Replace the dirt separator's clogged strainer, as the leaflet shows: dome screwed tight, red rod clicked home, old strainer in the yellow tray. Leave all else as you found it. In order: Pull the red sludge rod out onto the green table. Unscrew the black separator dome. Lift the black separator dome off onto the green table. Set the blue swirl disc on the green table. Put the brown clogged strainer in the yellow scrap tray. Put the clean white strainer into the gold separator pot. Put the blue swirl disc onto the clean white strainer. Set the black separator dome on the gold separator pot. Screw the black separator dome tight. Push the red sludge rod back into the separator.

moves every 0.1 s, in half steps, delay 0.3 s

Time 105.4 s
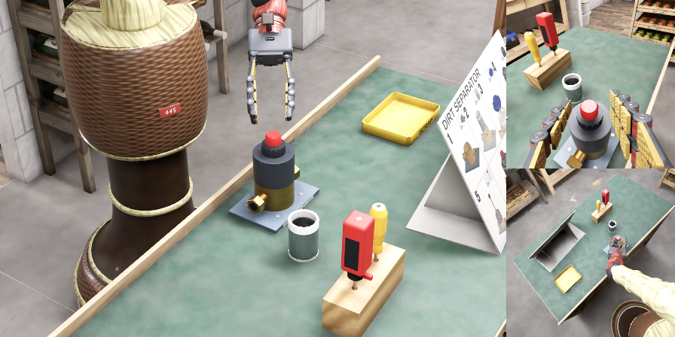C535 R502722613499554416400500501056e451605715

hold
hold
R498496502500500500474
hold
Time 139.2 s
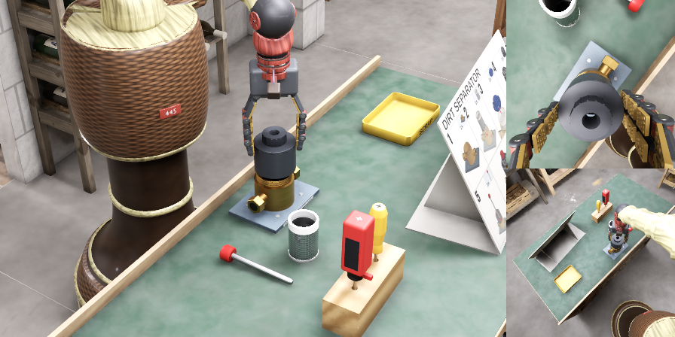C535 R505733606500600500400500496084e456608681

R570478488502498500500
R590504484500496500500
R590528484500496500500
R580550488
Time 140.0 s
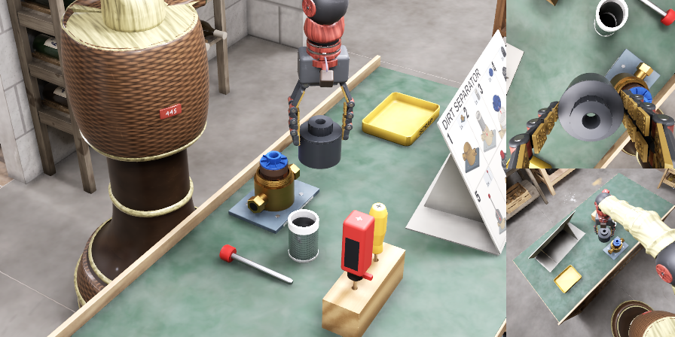C535 R529728602498600501400498494084e467615678

R534568495498498498500
R518560496
R506548498
R498538500
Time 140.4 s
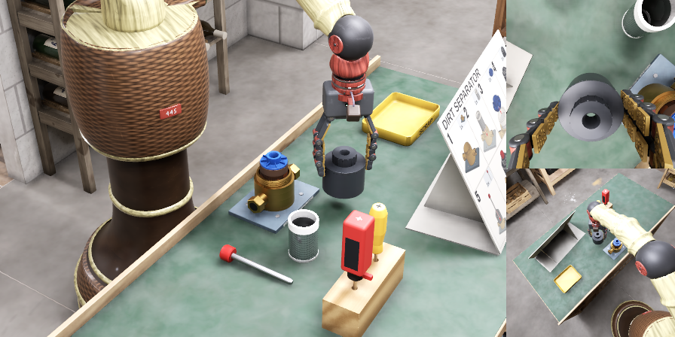C535 R540745600499600501400499492084e477630673

R496528502
R496520502
R498510502500500500515
hold
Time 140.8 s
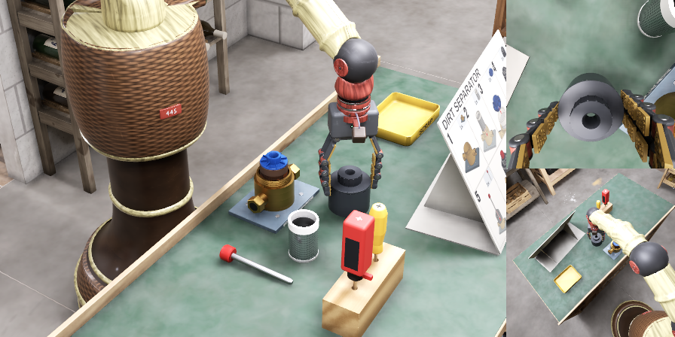C535 R542756599500600500400500491084e480637670

hold
R496496500
hold
hold
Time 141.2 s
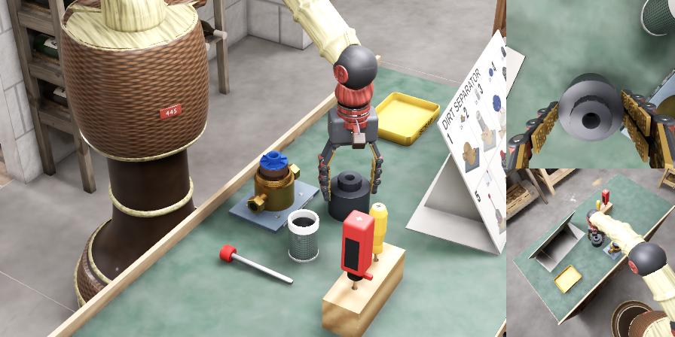C535 R542758600500600500400500491087e481639670

hold
hold
R496472502500500500507
R496444502
R492418502
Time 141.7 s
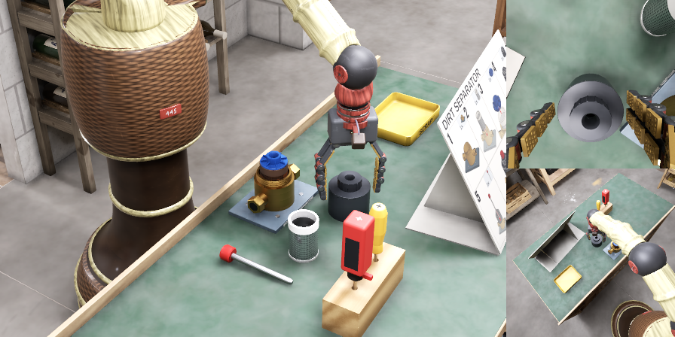C535 R542758599500600500400500491099e480639669

R480414506500502500460
R452422509500506500460
R424436514500508500460
R404446518500510500460
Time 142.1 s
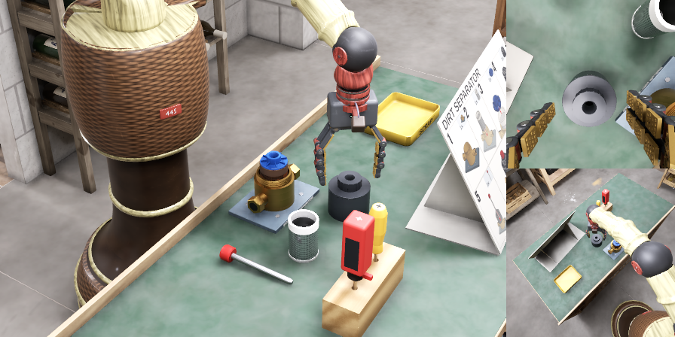C535 R541747600500600500400500491099e479634671

R398450518500512500460
R396464520502514500460
R398476518502512502460
R414488516502510502468
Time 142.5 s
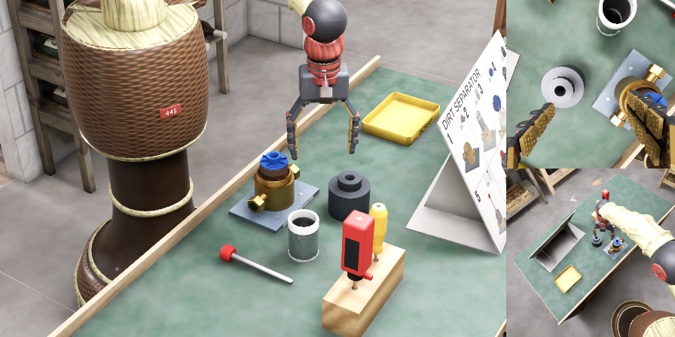C535 R526734603500600499400500498097e469618677

R438496513502506502500
R466500507
R488498502500502502500
hold
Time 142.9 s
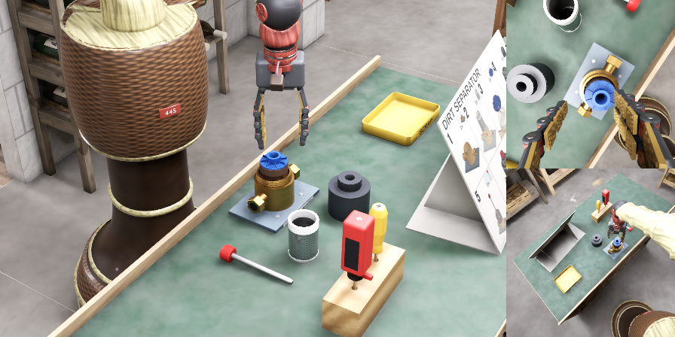C535 R507730606501600500400501506062e457607682

R498496502500500500500
hold
hold
hold
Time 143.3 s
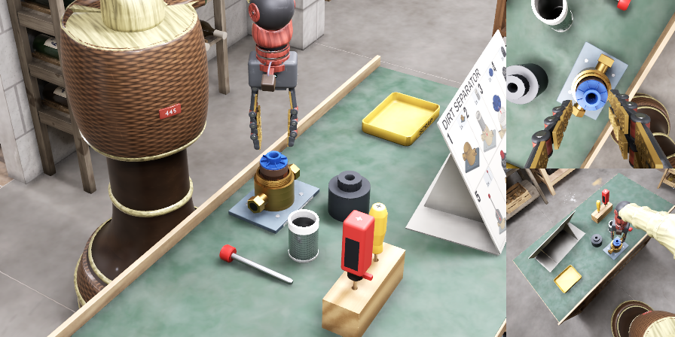C535 R504730606500600500400500507052e455606682

hold
R496518498
R494536498500500500489
R494542500
R496528500
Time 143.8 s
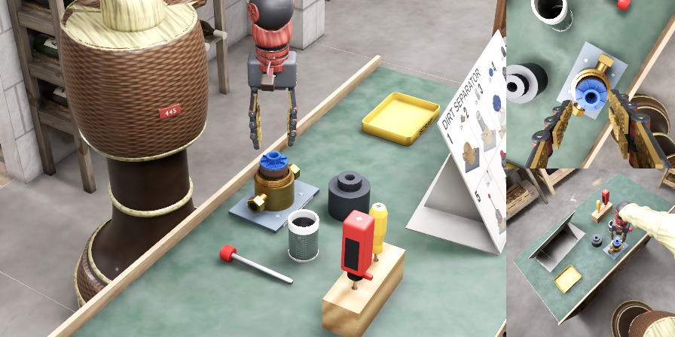C535 R504730607500600500400500507052e455606682

R496512502
R496500502
hold
R498496500500500500472
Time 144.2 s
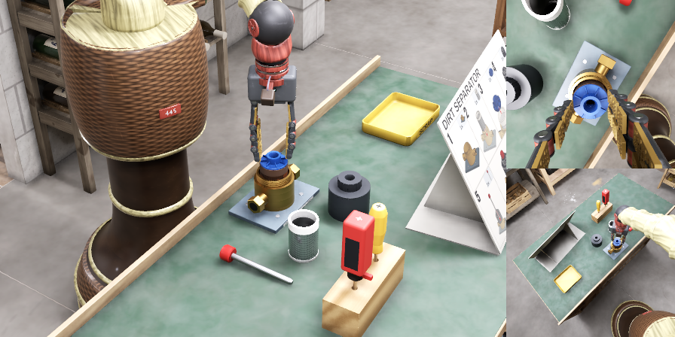C535 R504738606500600500400500507046e456609680

hold
hold
hold
hold
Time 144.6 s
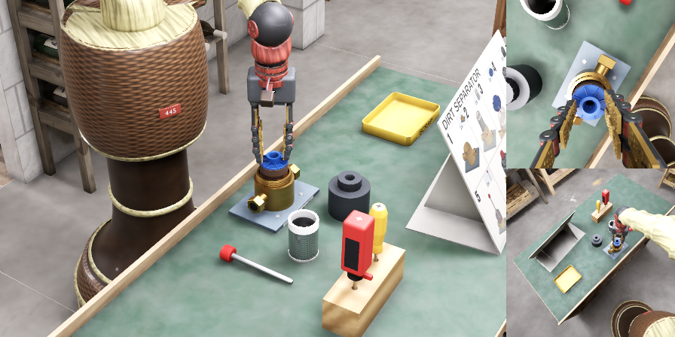C535 R504738606500600500400500507038e456610680

hold
hold
hold
R498474502
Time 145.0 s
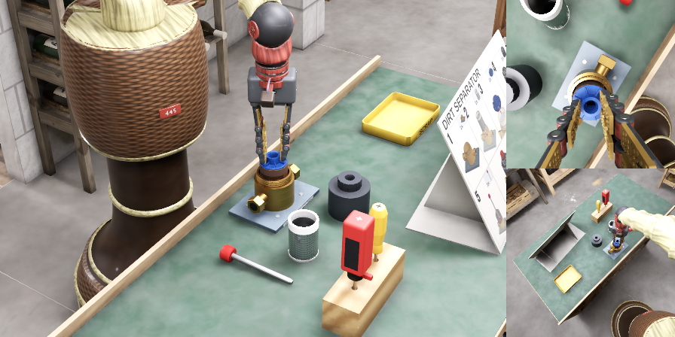C535 R504739606500600500400500507027e457610679

R502452506
R518446520500498500500
R535462537500496500500
R555492553500492500500
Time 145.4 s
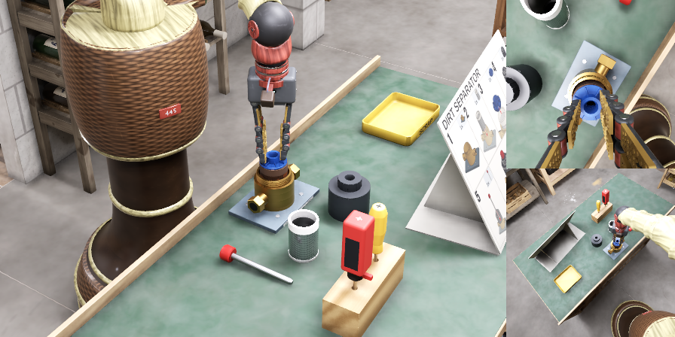C535 R504737606500600500400500507027e456609680

R565518561500490500500
R565544561502490500500
R561556555502490498500
R557562553500490498500
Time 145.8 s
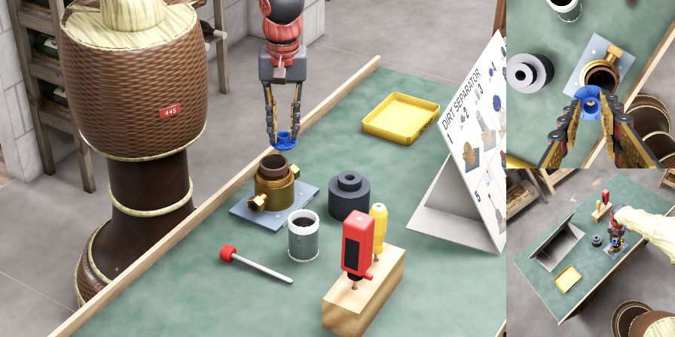C535 R511730613500600499400500504027e458605686

R553564553500490498500
R547560551500492498500
R541556543500494498500
R525552529500496498500
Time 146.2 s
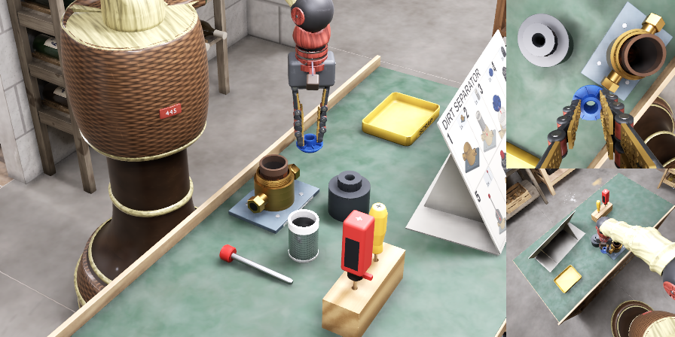C535 R524742625499600500400499497027e467610688

R512550514
R502542504
R498534500
R496522500
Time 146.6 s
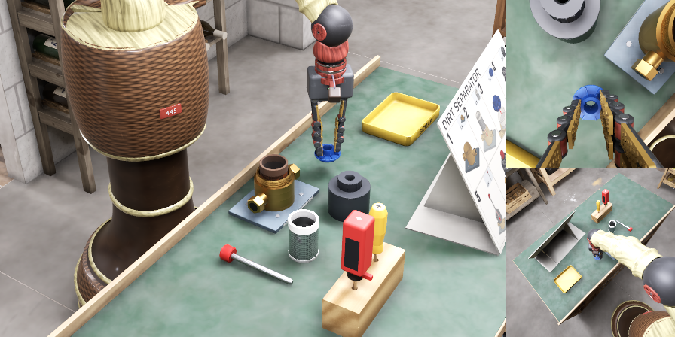C535 R533755634499600500400499492027e475617688

R496514502500500498516
R498506502
hold
R498498500
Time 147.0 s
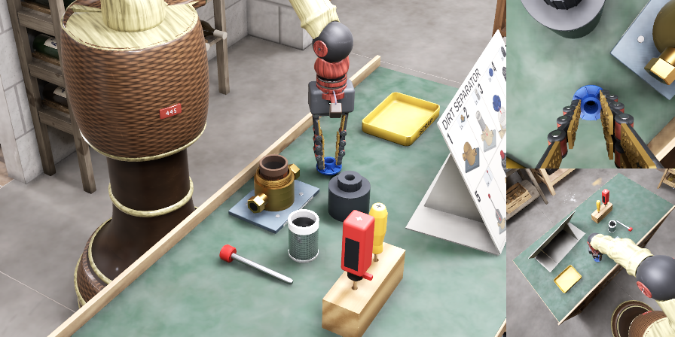C535 R534763634500600500400500492027e477621686

hold
hold
hold
hold
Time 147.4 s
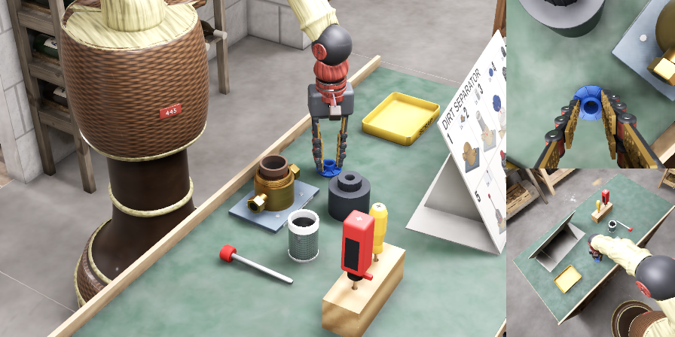C535 R534764634500600500400500492035e478622686

R496470502498500500509
R496444500498500500540
R490428496492500500540
R478434492484500500540
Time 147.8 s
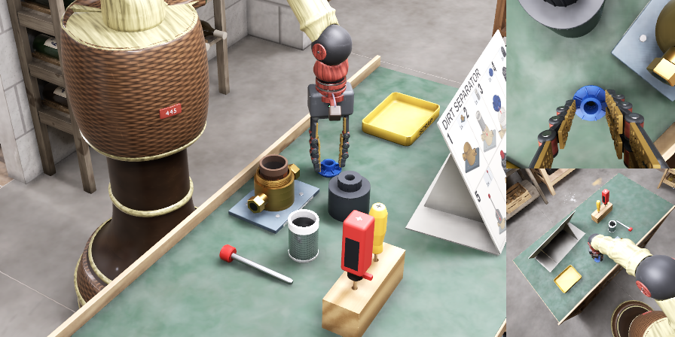C535 R534764634500600500400500492043e478622686

R468446485474502499540
R462456481466504499536
R460464481462504499500e479466536
R460462479462504499500e479472536
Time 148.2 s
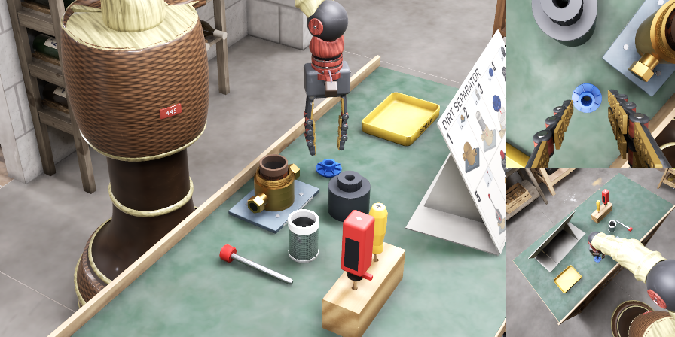C535 R531751633501600492400500492054e473613691

R460462479460504499500
R458466479460504499500
R458464479460504499500
R456468479460504499500
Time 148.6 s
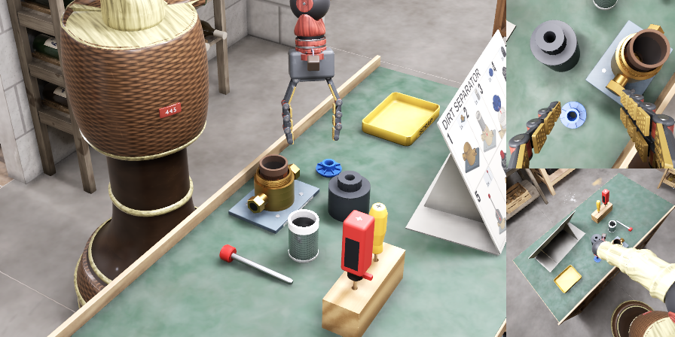C535 R523743628501594466400499495086e467604700

R456472479460504499500
R454478477460504499500
R454484477460504499500
R454490477462504497500
